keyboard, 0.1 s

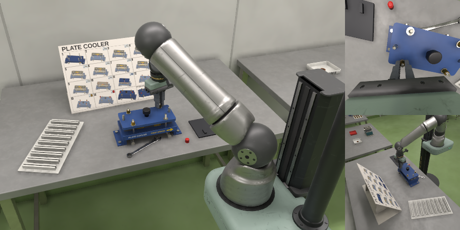R -42 752 1158, 0 100 0, -80 0 -60, 12. Camera 856, 1 57 82, 100 -2 0

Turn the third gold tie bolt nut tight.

> z15
